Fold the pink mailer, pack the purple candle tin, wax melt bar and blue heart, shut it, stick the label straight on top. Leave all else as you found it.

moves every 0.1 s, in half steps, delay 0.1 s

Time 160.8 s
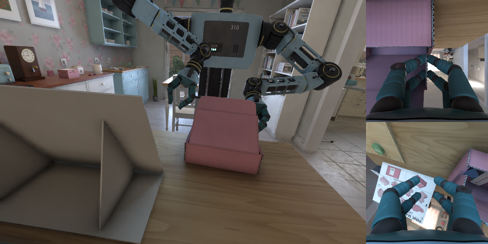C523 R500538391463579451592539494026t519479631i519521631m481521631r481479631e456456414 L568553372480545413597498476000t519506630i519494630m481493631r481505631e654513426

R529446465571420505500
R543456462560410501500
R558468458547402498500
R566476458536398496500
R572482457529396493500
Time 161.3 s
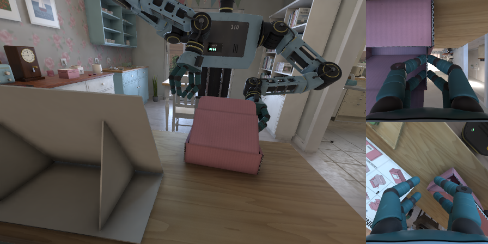C523 R508529384480595477572530562026t519479631i519521631m481521631r481479631e451450420 L568553372480546413597498477000t519506630i519494630m481493631r481505631e654513426

R569484462525402492500e526506478
R560488466521416491500
R546492475515436493500
R527494486509460494500
R513496493503480497500
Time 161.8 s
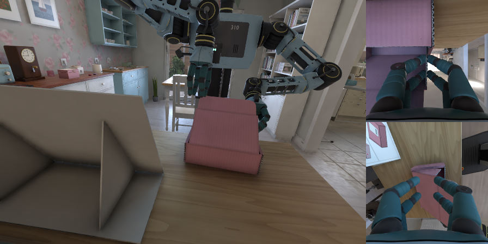C523 R519526378494599485530516594026t519479631i519521631m481521631r481479631e455451416 L568553372480546413597498477000t519506630i519494630m481493631r481505631e654513426

R504498499
hold
hold
R514502499498500500500t500497500i500503500m500503500r500496500
R525506494t500485500i500515500m500515500r500484500
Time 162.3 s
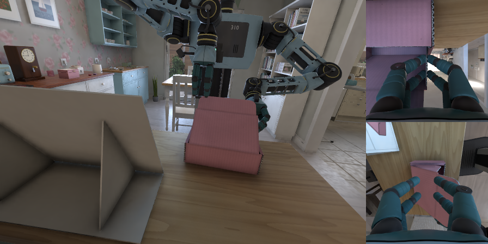C523 R521526377497599487522514597026t519479631i519521631m481521631r481479631e455452416 L568553372480545413597498477000t519506630i519494630m481493631r481505631e654513426

R537508492496500501500t500474500i500527500m500526500r500473500
R543510490t500467500i500535500m500535500r500465500
R543510490496500501500t500474500i500531499m500531500r500470499
R543510490496500501500t500482499m500520499
R543510490
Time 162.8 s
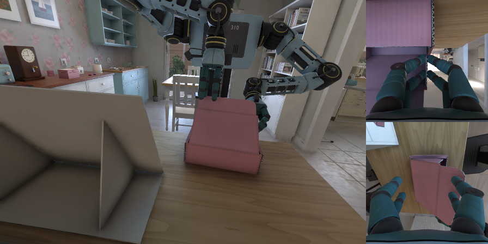C523 R528528375496599485522516596105t519439632i519561632m481561632r481440632e463453411 L568553372480546413597498477000t519506630i519494630m481493631r481505631e654513426

R541508491496500499500
R531506493r500498500
hold
hold
R502500502
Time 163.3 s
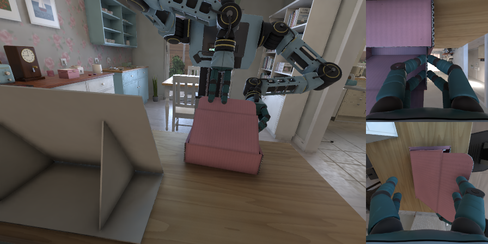C523 R534529373496599483522517596112t519436631i519564631m481563631r481436631e467454409 L568553372480545413597498476000t519506630i519494630m481493631r481505631e654513426

Rm500502500
hold
Lt500481489i500530480m500533478r500469479
Rm500501499 Lt500493497i500511494m500512494r500488494
Lt500501500i500499500m500499500r500501500
Lt500503500i500497500m500497500r500503500
Lt500505500i500496500m500496500r500505500
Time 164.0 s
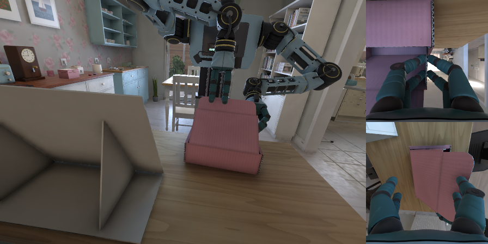C523 R534529373497599483522517596112t519436631i519564631m481564631r481436631e467454409 L568553372480545413597498476000t519507630i519491631m481491632r481507632e654513426

Lt500514500i500487500m500486499r500515499
Li500487500
L498498502t500508500i500492500m500492499r500509499
Lr500503500
hold
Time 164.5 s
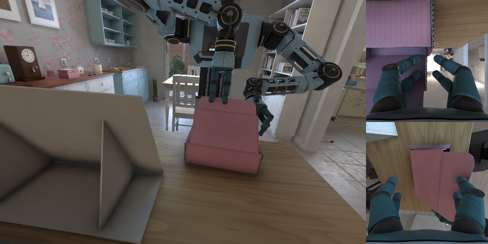C523 R534529373497599483522517596112t519436631i519564631m481564631r481436631e467454409 L568553372480546413597498476025t519521630i519479631m481479631r481521631e654513426

L499498504
L502490516
L504480528
L509472539
L513470540500496498500e510492506
L539476526502480491500e502496502
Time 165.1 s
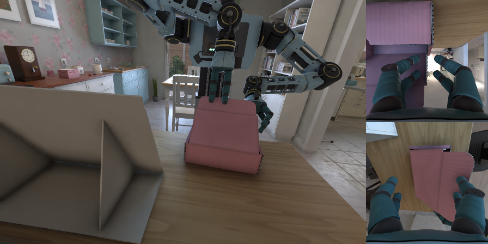C523 R534529373497599483522517596112t519436631i519564631m481564631r481436631e467454409 L569551376480546413597498476026t519521630i519479631m481479631r481521631e656513427

L569484507506462480500e495502495
Re504494501 L594492489510446473500e488506490
L601496483512440471500
L577496487509452477500
L546498494
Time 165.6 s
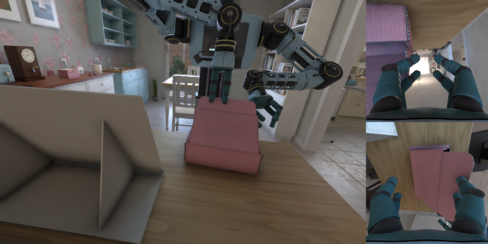C523 R534529373497599483522517596112t519436631i519564631m481564631r481436631e468453409 L584548376508551414599486501026t519521630i519479631m481479631r481521631e655513426

L520498499
L506500501501494496500
L502500502
hold
L500498498502502500500
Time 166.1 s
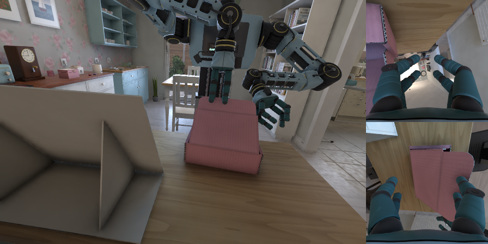C523 R534529373497599483522517596112t519436631i519564631m481564631r481436631e468453409 L588548375518552416598482510026t519521630i519479631m481479631r481521631e654514426

L499494486512514497500
L496490466523530495500
L495484444539548491500
L494480428549562489500
L491476416557570489500
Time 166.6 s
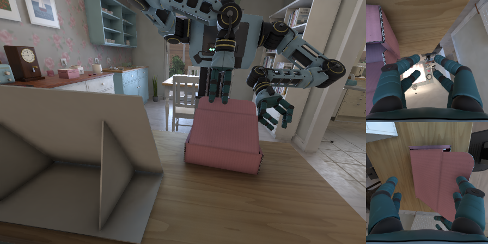C523 R534529373497599483522517596112t519436631i519564631m481564631r481436631e468453409 L587548370508562422597478493026t519521630i519479631m481479631r481521631e659506424

L488472412561576488500
L478470411559580491500
Rm500500501 L464470412556584492500
L439474420548588493500
L414480429539594493500
